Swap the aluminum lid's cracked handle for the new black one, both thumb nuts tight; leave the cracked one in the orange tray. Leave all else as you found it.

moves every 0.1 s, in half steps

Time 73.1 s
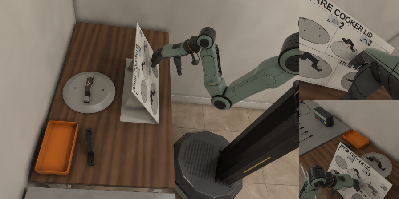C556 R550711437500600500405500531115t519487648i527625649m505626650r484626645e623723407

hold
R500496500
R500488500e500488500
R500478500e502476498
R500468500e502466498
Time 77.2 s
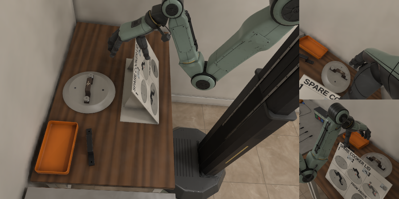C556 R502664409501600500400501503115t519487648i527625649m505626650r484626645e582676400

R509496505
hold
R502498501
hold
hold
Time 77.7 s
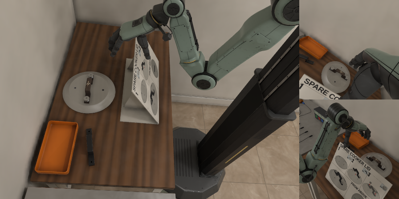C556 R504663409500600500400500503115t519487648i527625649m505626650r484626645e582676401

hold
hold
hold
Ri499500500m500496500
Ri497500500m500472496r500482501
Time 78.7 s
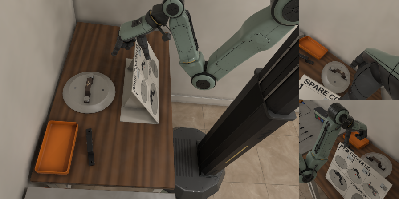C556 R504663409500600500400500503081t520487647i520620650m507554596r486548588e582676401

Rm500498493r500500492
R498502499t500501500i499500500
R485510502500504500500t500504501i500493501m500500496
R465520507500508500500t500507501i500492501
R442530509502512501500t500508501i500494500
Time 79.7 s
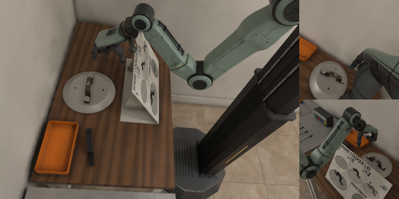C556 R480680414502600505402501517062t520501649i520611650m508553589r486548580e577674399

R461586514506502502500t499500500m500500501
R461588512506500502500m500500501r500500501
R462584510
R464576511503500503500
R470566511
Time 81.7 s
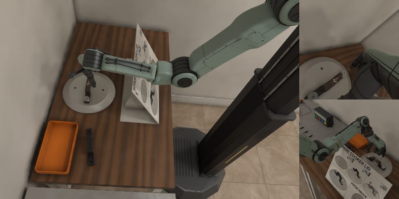C556 R458715420510599504463500593062t519501649i520611650m508553590r486548580e554663392

R487514503500552500500
R489518503500544500500
R489522501500536500500
R494528500501520498500
R498530499500506500500
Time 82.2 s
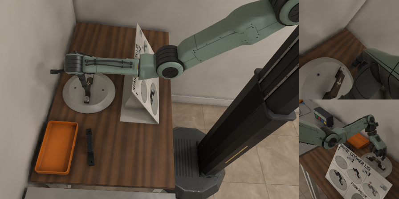C556 R455721420511599500500500600062t519501649i520611650m508553590r486548580e539650391

R502518501
R502504501500500500500
hold
hold
hold
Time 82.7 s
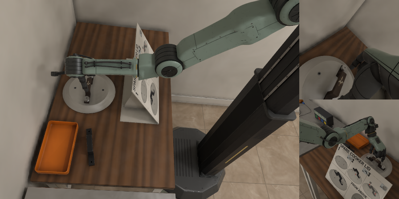C556 R456723420511599500501500600062t519501649i520611650m508553590r486548580e538649391

R499516504
R500530506
R500536506
R499536504
R499532502
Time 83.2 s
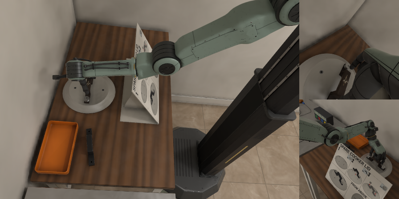C556 R456731421511599500500500600062t519501649i520611650m508553590r486548580e535646392

R498524499
R500512500
hold
hold
hold
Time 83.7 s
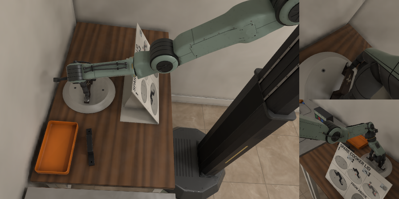C556 R455734421511599500500500600062t519501649i520611650m508553590r486548580e533644392

Rt501502500i500497500
Rt501504500i500495500
hold
Rt500504500i500495500
Rt500504500i500495500
Rt500504500i500495500
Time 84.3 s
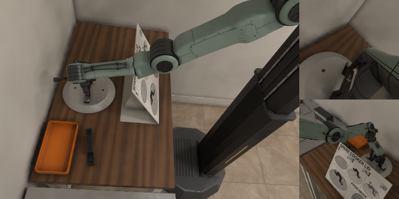C556 R455734421511599500500500600053t520506649i520604650m508553590r486548580e533644392

Rt500499500i500495500
R500500500t500507500i500493500m500500499r500500499
Rt501525499i502476498m500500496r500500497
Rt502543494i504460493r500500496
R500492500t503547491i505455490m500500496
R500476500t503548490i505454489m500500496r500500496
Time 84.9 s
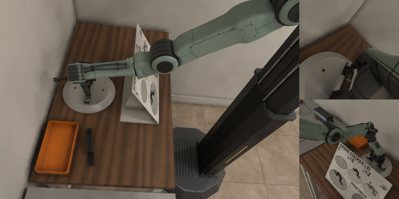C556 R456734421511599500500500600049t520509649i520601650m508553585r486548576e534644392

R500456500m500500496
R498436499i506453489m500500496r500500497
R500424500m500500496r500501497
R500430500
R500452500t501547490m500500497r500501497
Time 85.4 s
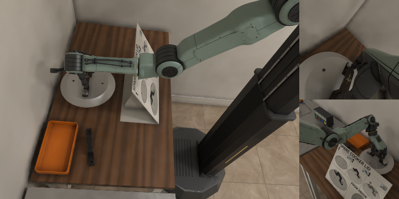C556 R455719421510599500500500600048t521510649i519601650m508553579r486549571e539650392

Ri506453488m500500497r500501497
R500492500
Rm500501498r500501498
hold
hold
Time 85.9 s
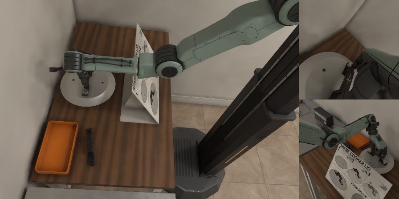C556 R455718421511599500500500600049t520509649i518601650m508554576r486551568e539650392

hold
hold
hold
R509492475
R516492448
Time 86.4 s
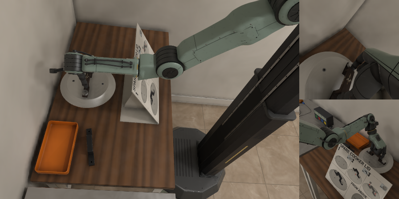C556 R456718418511599500500500600049t520509649i518601650m508554576r486551568e540651391

R521492425t500547490r500501499
R523490415500498500500
R524494411500496500500
R524494413500496500500
R523492415500494500500
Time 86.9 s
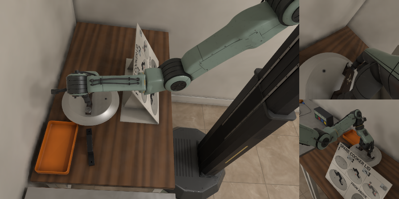C556 R462718395510599501498499600049t518509649i518601650m508554576r486552567e545655381

R523492415498492499500
R524490413498490499500
R524490413498488499500
R524492413500486500500
R526492414500484500500
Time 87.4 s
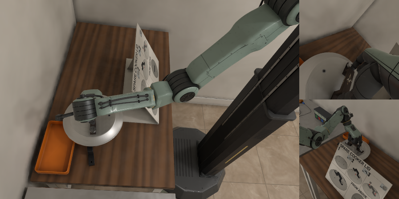C556 R468718373510600502488499599049t518509649i518601650m508554576r486552567e551658371

R531490417498482499500
R539492419499478498500
R548492424499474498500
R556492430498470499500
R568494442500466500500
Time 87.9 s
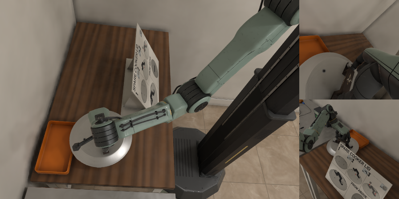C556 R481717350509599504462500593049t518509649i518601650m508554576r486552567e563663365

R577496455500462500500
R582496464498464499500
R585496471498468499500
R588494481500474500500
R588496491501482498500
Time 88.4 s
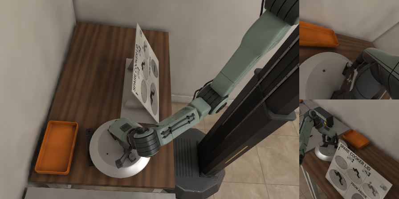C556 R501718342507600507438499578049t518509649i518601650m508554576r486552567e585674371

R581496499499490498500
R573496505499494498500
R561496506
R544496506
R524494502
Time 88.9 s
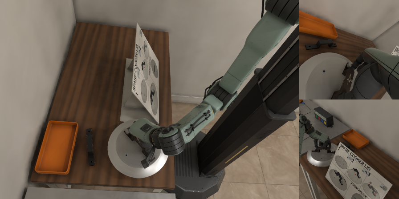C556 R520718342507599507433500574049t517509649i518601650m508554576r486552567e598678379

hold
hold
hold
hold
hold
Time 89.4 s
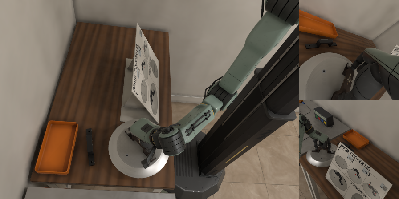C556 R520718342508599507433500575049t517509649i518601650m508554576r486552567e598678379

hold
hold
hold
hold
hold
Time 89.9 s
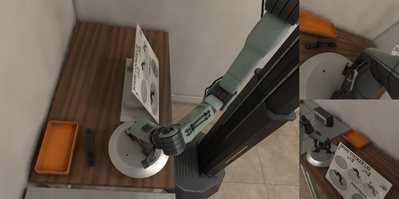C556 R520718342508599507433500575049t517509649i518601650m508554576r486552567e598678379

R500518500497502503500
R500542500496504505500
R502552501
R500548500
R500538500
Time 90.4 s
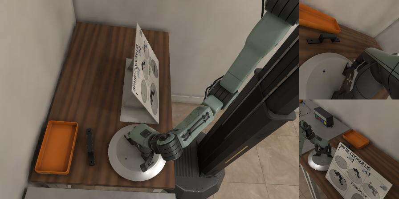C556 R520731342506600505435500576049t517509649i518601650m508554576r486552567e599679380

R502524501
R502508501
hold
R502498501499500502500
hold
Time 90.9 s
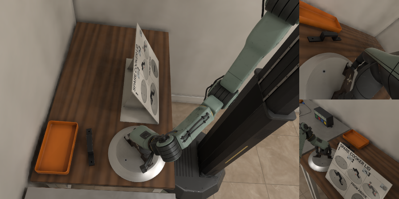C556 R520734342505600505435500576049t517509649i518601650m508554576r486552567e600679381

R502498501500500500500
R502502501t503536495i506463494
Rt501512500i502487500
R502502501t500499500i499500500
Ri499501500
Rt499500500
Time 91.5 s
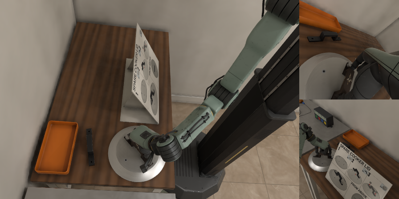C556 R520734342505600505435500576052t517507649i518603650m508554576r486552567e600679381

Rt499500500i500501500
Rt500498500i500502500
Rt501493500i500506500m500499504r500499504
Rt502492500i501509500m500499508r500499506
Rt502494500m500498509r500499507
R498496499t502495499i501504500m500500507r500499507
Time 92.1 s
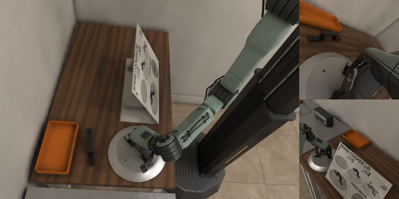C556 R520734342506600505435500576058t517504649i518609650m508552582r486551572e600679381

R498480499t502495499m500500505r500499506
R496460501t502495499i501505499m500501504r500498505
R486454519499500502500t501499500i501501500
R472460536497500503500t500501500i500499500
R462476550495500505500
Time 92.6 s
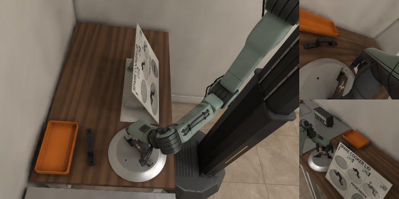C556 R518726345504600504435500576065t520499648i520613650m508553589r486548579e600679382

R458494555496500507500
R465508546496500505500
R473514532496500505500
R485510517
hold
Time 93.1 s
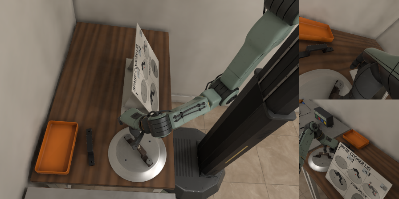C556 R508726356500600499435501576063t520500648i519612650m508553589r486548580e601679386

hold
hold
Rt500503500i500498500
Rt500506500i500495500
Rt500509500i500492500
Rt499511500i500490500
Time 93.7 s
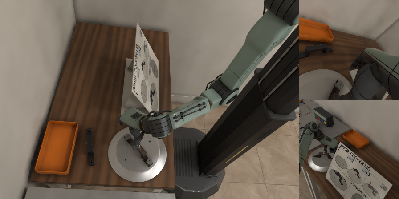C556 R508726356500600500435500576057t520504648i519609650m508553589r486548580e601679386

Rt499511500i500489500
Rt500511500i500489500
Rt500510500i500489500
Rt500509500i500489500
Rt500509500i501489500
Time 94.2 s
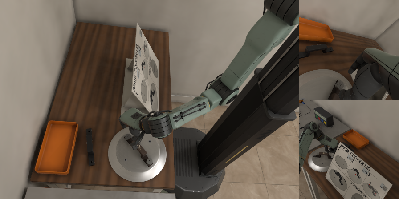C556 R508726356500600500435500576031t519522649i519590650m508553589r486548580e601679386

Rt500509500i501489500
Rt500509500i501489500
Rt500509500i501489500
Rt500510500i501489500
Rt500510500i500495500
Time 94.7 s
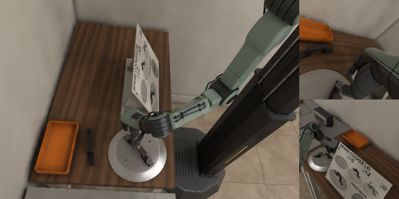C556 R508726356500600500435500576009t519535649i521573650m508553589r486548580e601679386

Rt501502499i501496499
Rt502516495i503482494m500500498r500501498
Rt500501500i500499500m500499500r500501500
Rm500500501r500500501
Rt499497501i499503501m500500501r500499501
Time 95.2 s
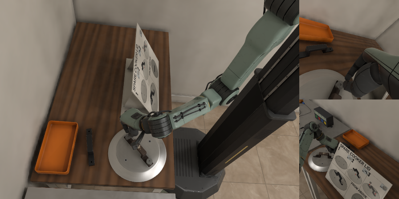C556 R508726356500600500435500576000t520543648i522567649m508552589r486549579e601679386

Rt502515495i503485494m500500498r500500498
R500502500500502500500t500500501i500502501m500499500r501500500
R500506500500508500500t500503500i500499500m500500499r500500499
R500510500500516500500t500498501i499503501m500500496r500500497
R500510500500520500500t500497501i499504501m500501501r500500501
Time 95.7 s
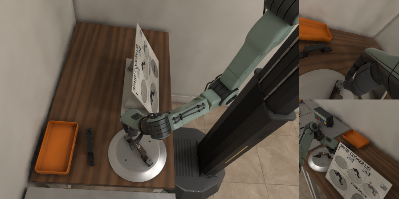C556 R508727356500600500440500580000t520546648i522564649m508552587r487548578e600679385

R501510498500520500500m500500502r500500502
R501512498501520498500
R500512500501520498500
R500510500500518500500
R500512500500518500500
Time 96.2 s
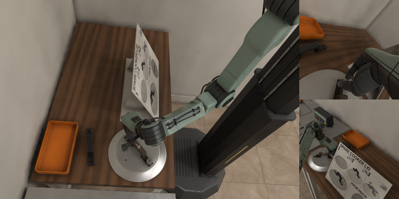C556 R508731356500600500456500590000t520543649i522569650m508552589r487548580e595678381

R500512500500520500500
R498512499500522500500
R500522500500526500500
R502530501500524500500
R502522501501488498500
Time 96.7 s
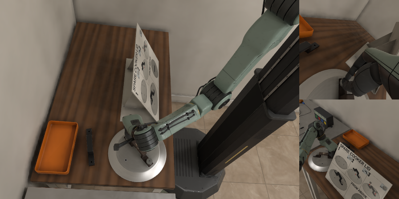C556 R508734356499600500476500597000t519543649i522568650m508552589r487548580e590677377

R502522501501446498500
R502522501501426498500
R502522501501422498500i500502501
R502522501501422498500
R504522499501422498500
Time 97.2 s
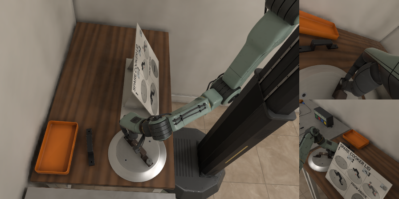C556 R508734356499600500429499570000t519542649i522568650m508552589r487548580e604680388

R504522499501426498500t501501500
R504522501499432498500i500503501
R504522501499438498500
R504522501500444500500
R504522501500448500500
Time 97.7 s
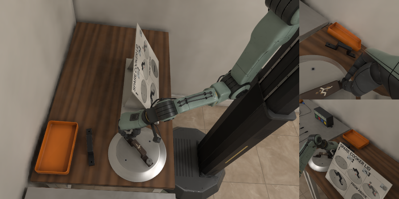C556 R508734356499600500401499514000t520543649i522569650m508552589r487548580e616680395

R504522501501448498500
R504522501501450498500
R504522501501450498500t500501500i499504501
R504522501501460498500
hold
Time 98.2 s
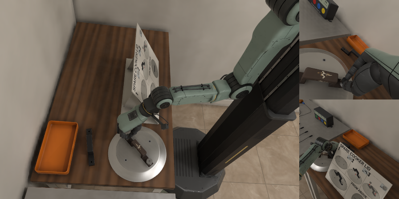C556 R508734356499600499405499468000t520543649i522569650m508552589r487548580e618680395

hold
R504522501502498499500
hold
Rt499500499i499504501
R504516501501508496500
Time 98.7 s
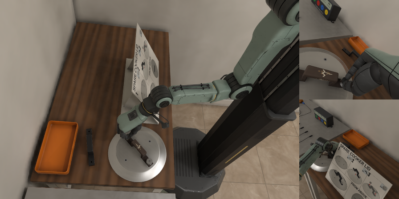C556 R508734356498600499407498464000t520543649i521569650m508552589r487548580e618680395

R502504501501522496500
R500498500501536498500
R500496500502544501500t500500501
R500498500502550501500
R500498500500552500500i500499500
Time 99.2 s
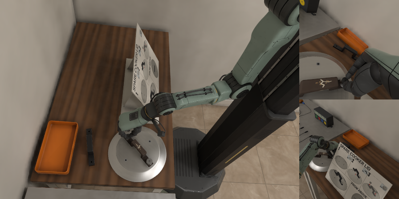C556 R508734356500600500400500498000t519543649i521573651m508552589r487548580e617680395

R500500500500554500500i500497499
R498500499502556501500
R499500498502560501500
R501500498501566498500
R500500500501570498500
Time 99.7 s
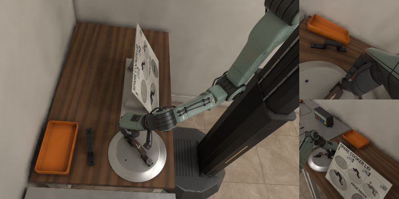C556 R508734356499600500411499547000t519543649i521570650m508552589r487548580e609680391

R498500499501574498500
R498500499501576498500
R499500498501576498500
R501508498501566498500
R502520501501548496500
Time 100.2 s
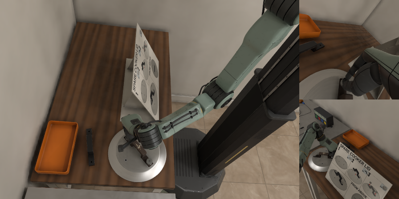C556 R508734356498600500468500595000t519543649i521569650m508552589r487548580e592677379

R503522503501510496500
R504522501501460496500t502500500
R504522501501430496500t502500500
R503522503501422498500
R503522503501422498500
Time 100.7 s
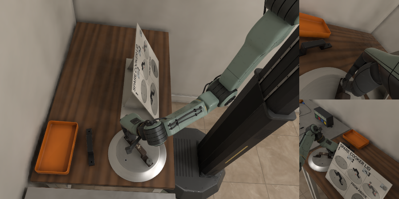C556 R508734356499600500439499579000t520543649i522569650m508552589r487548580e600679384

R504522501501422498500i500501501
R504522501501426498500
R503522503501430498500
R503522503501436498500i500502501
R503522503500442500500
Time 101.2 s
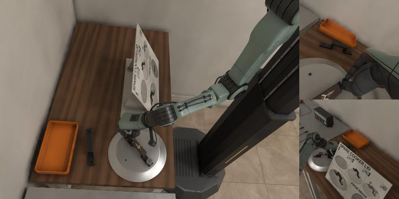C556 R508734355499600500403499524000t521542649i522568650m508552589r487548580e613680394

R503522503500446500500t499501500i500503501
R505522504501448498500
R503524503501448498500i499504501
R503524503501450498500t498501500
R503522503501454498500
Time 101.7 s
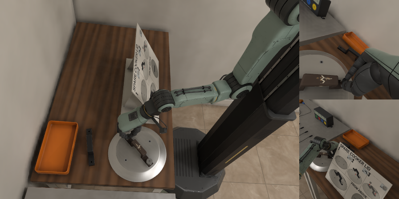C556 R508734355499600499403499476000t521543649i522568650m508552589r487548580e618680395

R503522503501472498500i499504500
Rt498501499i499505500
hold
Rt497500500i499504501
R501518502502502499500t499503499i500501500
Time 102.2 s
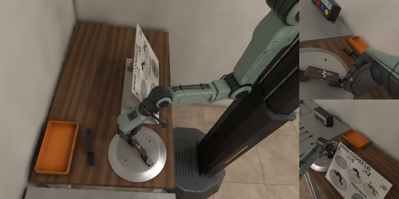C556 R508734355499600499407499464000t520543648i521570649m508552589r487548580e617680395

R501504502502516499500t500512497i502490497m500500497r500500497
R499492502502530499500t501520493i503481493m500500496r500500496
R499490502500542500500t503522491i504477490
R499492502499548502500t503520492i504479492m500500496r500500496
R500492500499550502500t503517494i503483494m500500496
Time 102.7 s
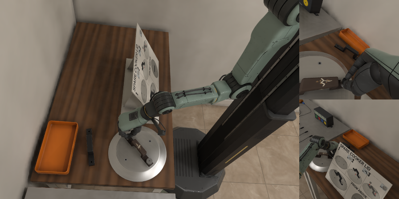C556 R508734356500600500400500494000t519546648i522569649m508553585r487549575e618680396

R501492498500554500500t502513495i502487495m500500496r500500497
R499494498500556500500t502510496i500490496m500500496r500501497
R497494497500558500500t501505498i500495498m500500496r500501497
R499494498500564500500t501504499i499497499r500501497
R502500499501568498500t500493502i499505502m500498506r500499507
